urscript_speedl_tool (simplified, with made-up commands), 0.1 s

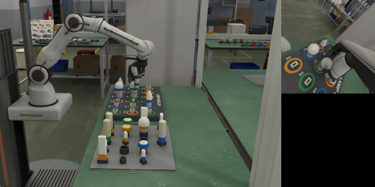R -33 557 1810, -1 100 0, -31 0 95, 50, tips 21 29 176, 34 101 178, 9 100 178, -14 57 93, -30 56 84. Base. Camera 662, 0 32 95, 100 -1 0

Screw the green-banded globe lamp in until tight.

speedl(in_tool([0.003, 0.004, -0.001, 0.02, -0.03, 1.85]), a=5)
rq_move(193)
set_thumb([-0.005, 0.016, -0.001])
set_index([0.000, 0.000, 0.000])
set_middle([0.000, 0.000, 0.000])
set_ring([0.000, 0.000, -0.010])
set_little([0.000, 0.000, 0.000])
set_base([0.000, 0.000, 0.00])
